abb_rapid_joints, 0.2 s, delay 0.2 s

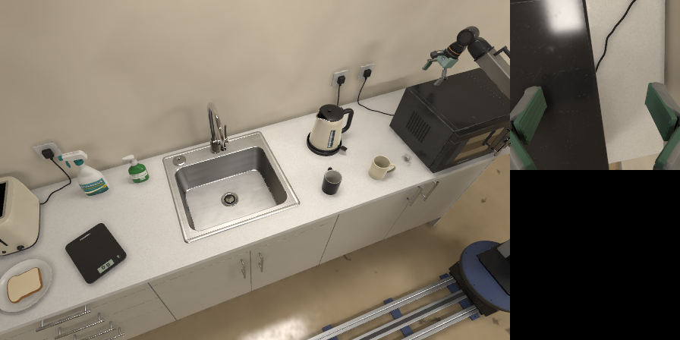R joints 69 114 181 243 11 -100 118, 393 -788 301, 26 -15 -95, -9 -99 13, 96. Torso joints 574. Base. Camera 1641 148 1246, -22 -58 -79, -94 35 0
MoveAbsJ [69.3,114.3,181.0,243.0,10.9,-100.4,118.0], vmax, fine, tool0;
g_MoveTo 96.0;
Set_torso [574.3];
Set_base [0.0,0.0,0.0];

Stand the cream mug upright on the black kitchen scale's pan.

MoveAbsJ [68.2,115.0,170.6,232.2,11.3,-98.7,125.9], vmax, fine, tool0;
